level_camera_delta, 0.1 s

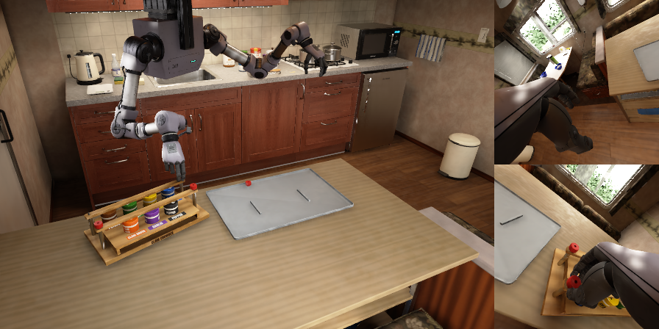R -258 710 1207, 1 100 0, 33 0 -94, 18, tips 15 29 124, 22 63 125, 5 61 125, -12 43 56, -28 40 51. L 345 459 1832, 0 100 0, -82 0 57, 66, tips 15 -6 125, 24 -88 125, 5 -87 126, -11 -40 66, -27 -38 59. Base. Camera 1673, 0 48 88, 100 -1 0

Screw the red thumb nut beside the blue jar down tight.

R501500499499557502485t503522493i499490497m500493497r500500500l500500500 L500500499500500500500t500500500i500499500m500500499r500500499l500500500 B500500500
